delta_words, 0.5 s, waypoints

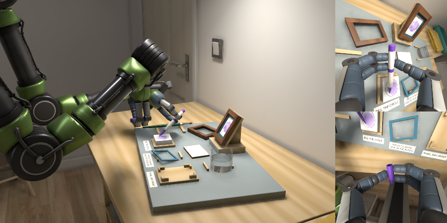R -98 317 895, -11 98 18, 39 21 -89, 7, tips 0 -13 129, 12 11 130, -12 12 130. L 36 367 1054, 74 59 -31, 3 -49 -87, 6, tips 0 12 128, 12 -12 130, -12 -10 130. Base. Camera 1310, -1 30 95, 100 2 0

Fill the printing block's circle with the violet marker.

R right 0 close 7t500507496i500495498m500496498 L right 30 near 4 tipaway 0 close 6t500490495i500511492m500507497 B500500500
